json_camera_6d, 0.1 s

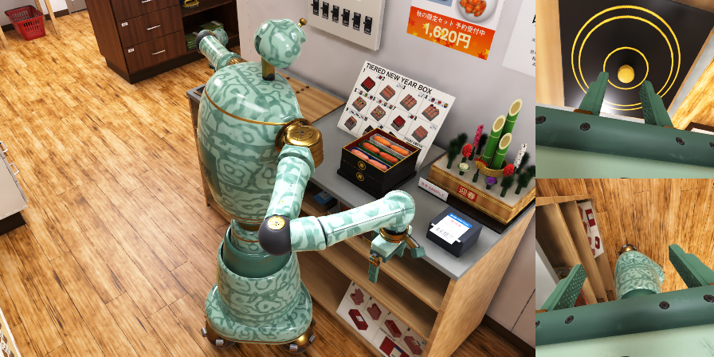R 315 228 1189, 5 76 65, -71 48 -51, 110. L -221 -486 2200, 4 76 64, -73 46 -50, 43. Base. Camera 1112, -4 -76 -65
{"right": {"position": [0.315, 0.228, 1.189], "rotation": [0.698, 0.441, -0.564, -0.715, 0.480, -0.509], "gripper": 0.110}, "left": {"position": [-0.221, -0.486, 2.200], "rotation": [0.679, 0.452, -0.578, -0.733, 0.459, -0.502], "gripper": 0.043}, "base": [0.000, 0.000, 0.000]}

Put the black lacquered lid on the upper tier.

{"right": {"position": [0.315, 0.228, 1.189], "rotation": [0.698, 0.441, -0.564, -0.715, 0.479, -0.509], "gripper": 0.110}, "left": {"position": [-0.219, -0.465, 2.214], "rotation": [0.684, 0.450, -0.574, -0.728, 0.463, -0.505], "gripper": 0.043}, "base": [0.000, 0.000, 0.000]}
